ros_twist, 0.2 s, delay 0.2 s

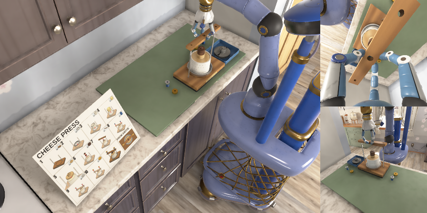R 444 4 277, -2 1 -100, 100 0 -2, 34, tips 0 -31 147, 17 14 144, -18 14 144. Base. Camera -229 1039 1231, 43 -45 -78, -74 -68 -1

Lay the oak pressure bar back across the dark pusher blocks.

twist: {linear: {x: 0.000, y: 0.000, z: -0.020}, angular: {x: 0.00, y: 0.00, z: 0.00}}
gripper: {position: 0.020}
thumb: {thumb_x: 0.000, thumb_y: 0.000, thumb_z: 0.000}
index: {index_x: 0.000, index_y: 0.000, index_z: 0.000}
middle: {middle_x: 0.000, middle_y: 0.000, middle_z: 0.000}
cmd_vel: {linear: {x: 0.000, y: 0.000}, angular: {z: 0.00}}
